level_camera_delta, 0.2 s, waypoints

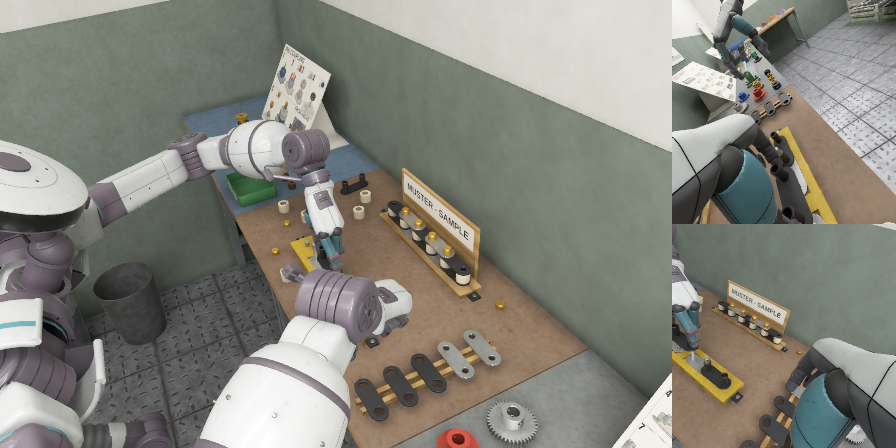R -5 668 604, -16 97 20, 77 0 63, 54, tips 22 7 153, 21 108 155, 9 54 93. L -95 751 926, 0 100 1, -40 -1 92, 51, tips 22 -9 153, 21 -105 155, 9 -56 79. Base. Camera 1693, -6 58 81, 99 10 0

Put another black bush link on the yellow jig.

R500500500500500500499t500500500m500500500 L500514500500500500485t501488500i501511500m500500500 B500500500
